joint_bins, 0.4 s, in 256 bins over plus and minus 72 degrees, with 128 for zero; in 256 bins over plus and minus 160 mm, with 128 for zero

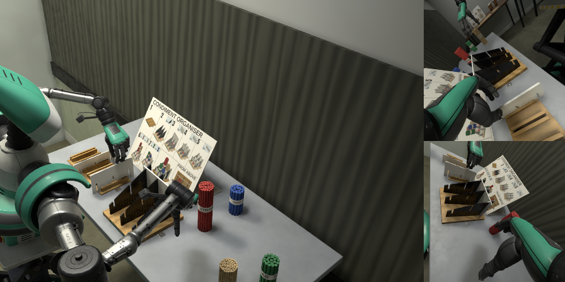R joints 78 111 -68 127 117 -57 -33, 363 -345 206, 1 0 -100, 71 71 1, 96, tips 15 -12 123, 21 106 124, 4 106 125, -13 107 122, -28 104 102. L joints 98 64 -96 113 116 -58 -50, 420 137 136, 0 -1 -100, 0 100 -1, 26, tips 14 -26 124, 23 -67 125, 6 -67 125, -10 -40 66, -22 -39 60. Torso joints 244. Base. Camera -255 -1146 1194, 56 61 -56, 75 -66 4

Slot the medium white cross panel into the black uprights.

128 128 128 128 128 128 128 255 128 128 128 128 128 128 128 128 128 128 128 128 128 128 128 127 128 128 128 128 129 127 57 129 125 128 128 132 128 128 132 128 128 128 128 128 128 128 128 128 128 128
